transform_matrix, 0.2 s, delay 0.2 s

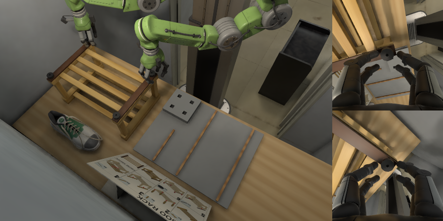R 340 -440 214, 0 0 -100, -78 -63 0, 41, tips 18 -28 147, 18 28 147, -18 27 146, -18 -28 147. L 349 -56 213, 1 0 -100, -95 30 -1, 40, tips 19 28 147, 18 -28 147, -18 -27 147, -18 27 147. Base. Camera 822 372 1024, -38 -31 -87, -57 82 -4
right matrix: 0.631 -0.776 0.004 0.340 -0.776 -0.631 0.001 -0.440 0.001 -0.004 -1.000 0.214; gripper: 0.041; thumb: 0.018 -0.028 0.147; index: 0.018 0.028 0.147; middle: -0.018 0.027 0.146; ring: -0.018 -0.028 0.147
left matrix: -0.302 -0.953 0.005 0.349 -0.953 0.302 -0.001 -0.056 -0.001 -0.005 -1.000 0.213; gripper: 0.040; thumb: 0.019 0.028 0.147; index: 0.018 -0.028 0.147; middle: -0.018 -0.027 0.147; ring: -0.018 0.027 0.147
base: 0.000 0.000 0.000

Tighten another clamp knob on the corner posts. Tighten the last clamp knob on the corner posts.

right matrix: 0.747 -0.665 0.003 0.338 -0.665 -0.747 0.004 -0.442 0.000 -0.005 -1.000 0.213; thumb: 0.018 -0.029 0.147; index: 0.018 0.029 0.147; middle: -0.018 0.028 0.146
left matrix: -0.158 -0.987 0.004 0.346 -0.987 0.158 -0.001 -0.055 0.000 -0.004 -1.000 0.213; thumb: 0.019 0.029 0.147; ring: -0.018 0.028 0.147
